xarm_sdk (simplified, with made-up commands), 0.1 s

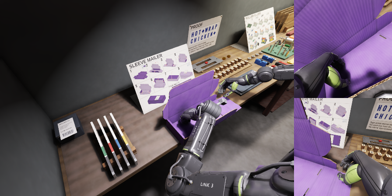R 481 -267 856, 4 54 -84, 100 -3 2, 21, tips 15 29 124, 21 65 125, 4 65 125, -13 65 122, -28 67 109. L 430 16 827, -10 -4 -99, -100 2 10, 47, tips 15 -16 125, 21 -78 126, 3 -78 125, -12 -78 122, -27 -80 109. Base. Camera 116 441 1495, 64 -34 -69, -52 -85 -7
right.set_servo_cartesian([480.8, -267.3, 856.5, 178.4, -33.0, 89.1])
right.set_gripper_position(183)
right.move_thumb(15.1, 29.0, 124.1)
right.move_index(21.1, 64.6, 125.3)
right.move_middle(3.8, 64.8, 124.9)
right.move_ring(-12.8, 64.7, 121.7)
right.move_little(-27.6, 66.8, 109.4)
left.set_servo_cartesian([430.5, 16.2, 826.5, 174.4, -2.5, -91.0])
left.set_gripper_position(412)
left.move_thumb(15.1, -16.3, 124.8)
left.move_index(21.0, -77.9, 125.9)
left.move_middle(3.5, -77.8, 125.1)
left.move_ring(-12.4, -77.5, 121.6)
left.move_little(-27.1, -79.6, 109.3)
base.move(0.0, 0.0, 0.0)

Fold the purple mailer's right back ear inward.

right.set_servo_cartesian([486.3, -240.8, 852.3, 180.2, -32.8, 89.2])
right.set_gripper_position(185)
right.move_thumb(15.3, 28.9, 124.1)
right.move_index(21.1, 64.7, 125.3)
right.move_little(-27.7, 67.2, 109.4)
left.set_servo_cartesian([424.5, 16.9, 814.3, 172.1, -2.3, -91.1])
left.set_gripper_position(383)
left.move_thumb(15.2, -16.4, 124.8)
left.move_index(21.0, -73.3, 126.0)
left.move_middle(3.5, -75.5, 126.7)
left.move_ring(-12.4, -77.7, 121.6)
left.move_little(-27.2, -79.8, 109.3)
base.move(-0.2, -0.1, 0.0)
